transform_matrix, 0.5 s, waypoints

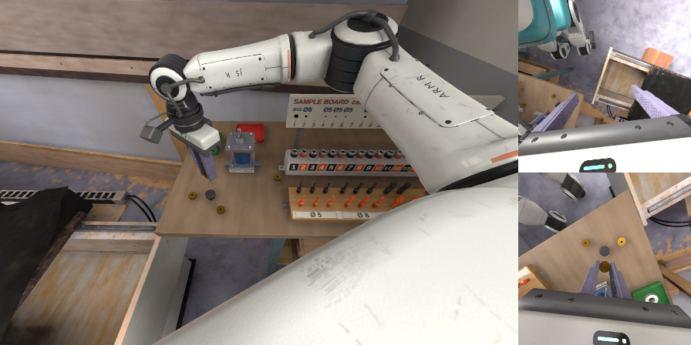R 491 -45 105, 0 -1 -100, 90 43 -1, 24. L 318 305 345, 0 0 -100, 0 100 0, 128. Base. Head -26 50. Camera 139 -34 489, 57 -29 -77, -45 -90 0
right matrix: -0.434 0.901 -0.002 0.491 0.901 0.434 -0.009 -0.045 -0.007 -0.005 -1.000 0.105; gripper: 0.024
left matrix: -1.000 -0.001 0.000 0.318 -0.001 1.000 -0.001 0.305 0.000 -0.001 -1.000 0.345; gripper: 0.128
base: 0.000 0.000 0.000
head: -0.462 0.874

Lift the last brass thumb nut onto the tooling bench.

right matrix: 0.521 0.853 0.000 0.446 0.853 -0.521 0.001 0.015 0.001 -0.001 -1.000 0.047; gripper: 0.000
